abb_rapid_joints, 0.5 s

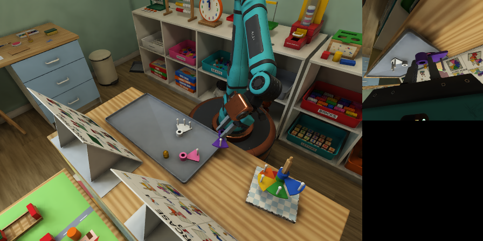R joints 3 -18 134 -44 60 94, 467 -155 90, 15 -61 -78, 97 25 -1, 26. Camera 1015 -282 688, -72 -3 -69, 1 100 -6
MoveAbsJ [2.9,-18.3,133.8,-44.2,59.9,93.7], vmax, fine, tool0;
g_MoveTo 26.2;

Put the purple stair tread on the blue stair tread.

MoveAbsJ [3.8,-22.5,128.7,-29.0,43.0,47.7], vmax, fine, tool0;
g_MoveTo 0.2;
